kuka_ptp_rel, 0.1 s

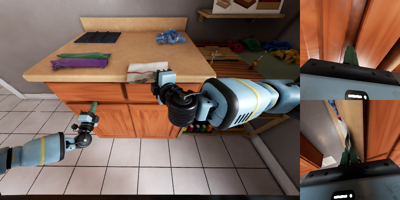R joints 125 29 -98 125 3 -79 7, 586 -24 912, 95 27 -18, -18 0 -98, 4. L joints 85 55 -98 94 -65 -68 48, 617 335 687, 99 -1 17, -17 2 99, 0. Torso joints 259. Base. Head 0 49. Camera 236 0 1157, 66 0 -75, 0 -100 0

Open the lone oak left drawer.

R: GRIP(6.1)
L: PTP_REL {A1 0.08, A2 -0.31, A3 0.17, A4 -0.48, A5 -0.03, A6 0.14, A7 0.19}
